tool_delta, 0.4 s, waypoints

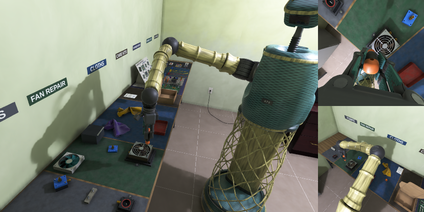R -25 626 813, -1 100 -1, -24 0 97, 31. Base. Camera 858, 3 48 88, 100 -6 0

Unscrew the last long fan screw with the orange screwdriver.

R501500493500499522469 B500500500
